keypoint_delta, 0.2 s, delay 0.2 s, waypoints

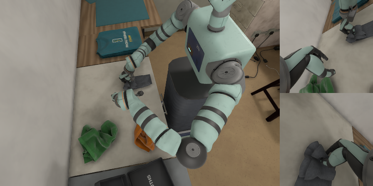R -123 797 556, 23 97 -5, -95 24 21, 1, tips 12 28 104, 14 47 104, 6 38 52. L -141 687 348, 0 100 0, 76 1 -65, 22, tips 13 -15 104, 13 -64 105, 6 -36 62. Base. Camera 1648, -4 86 51, 100 5 0

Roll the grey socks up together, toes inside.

R521468497474507507482501505t502512497i502491497m500499501 L500500501496500502503500496t500500500i500500500m499500500 B501499500
